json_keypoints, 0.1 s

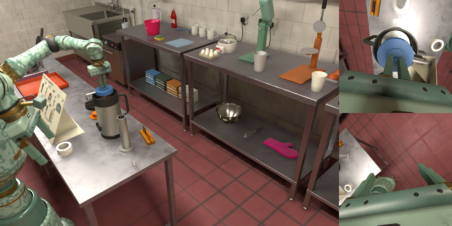R 513 -317 458, 32 9 -94, 24 -97 -1, 110. L 465 397 307, 1 0 -100, -85 -53 -1, 12. Base. Camera 927 -918 925, -8 85 -52, 100 5 -6
{"right": {"points": [474.7, -328.3, 571.6, 497.6, -254.1, 459.3, 528.6, -380.3, 457.5]}, "left": {"points": [463.4, 396.9, 427.1, 451.2, 388.7, 307.0, 478.2, 405.6, 307.3]}, "base": [0.0, 0.0, 0.000]}

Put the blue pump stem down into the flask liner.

{"right": {"points": [474.4, -328.6, 571.5, 497.4, -254.4, 459.4, 528.3, -380.6, 457.5]}, "left": {"points": [463.8, 395.7, 422.0, 456.8, 390.7, 301.9, 473.8, 401.2, 302.1]}, "base": [0.2, 0.0, 0.000]}
